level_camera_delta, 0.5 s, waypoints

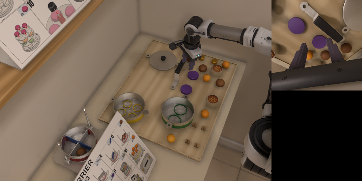R 191 970 937, -3 100 4, -43 -5 90, 45. Base. Camera 1954, -4 78 63, 100 5 0

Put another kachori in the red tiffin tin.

R597528561500530500500
